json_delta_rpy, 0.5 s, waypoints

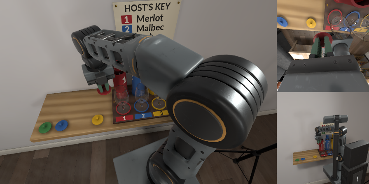R 379 146 214, 0 0 -100, 5 -100 0, 13. Base. Camera 11 139 592, 59 -23 -77, -36 -93 0

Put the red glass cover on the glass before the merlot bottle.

{"arm": {"position": {"x": 0.1, "y": -63.1, "z": -1.5}, "rotation": {"roll": -0.3, "pitch": -0.3, "yaw": -5.0}, "grip": 0.00}}
